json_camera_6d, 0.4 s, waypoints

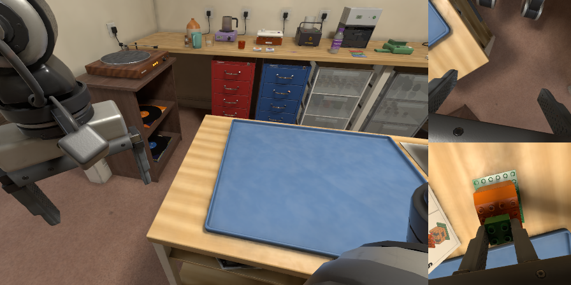R 685 102 361, 0 78 63, -29 60 -75, 30. L -158 71 276, 0 78 62, -84 34 -43, 110. Base. Camera 1225, 0 -78 -62
{"right": {"position": [0.685, 0.102, 0.361], "rotation": [0.956, 0.183, -0.229, -0.293, 0.598, -0.746], "gripper": 0.030}, "left": {"position": [-0.158, 0.071, 0.276], "rotation": [0.549, 0.522, -0.653, -0.836, 0.342, -0.429], "gripper": 0.110}, "base": [0.000, 0.000, 0.000]}

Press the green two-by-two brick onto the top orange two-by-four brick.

{"right": {"position": [0.683, 0.109, 0.367], "rotation": [0.956, 0.182, -0.229, -0.293, 0.598, -0.746], "gripper": 0.000}, "left": {"position": [-0.158, 0.071, 0.276], "rotation": [0.549, 0.522, -0.653, -0.836, 0.342, -0.429], "gripper": 0.110}, "base": [0.000, 0.000, 0.000]}
